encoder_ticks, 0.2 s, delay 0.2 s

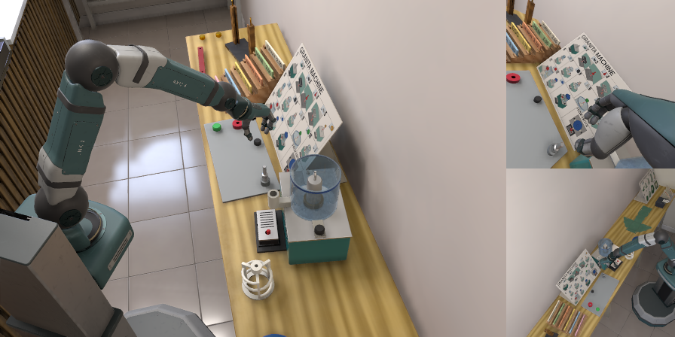R joints 35 25 110 9 1, 536 -311 1038, 1 1 -100, 81 -59 0, 38, tips 15 20 124, 24 73 125, 7 73 125. Torso joints 692. Base. Camera -386 -654 1954, 63 25 -74, 31 -95 -6
2443,2330,3297,2145,2065,38,15,20,124,24,73,125,7,73,125,692,0,0,2048

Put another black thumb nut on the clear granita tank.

2351,2493,3164,2110,1987,38,15,20,124,24,73,125,7,73,125,692,0,0,2048
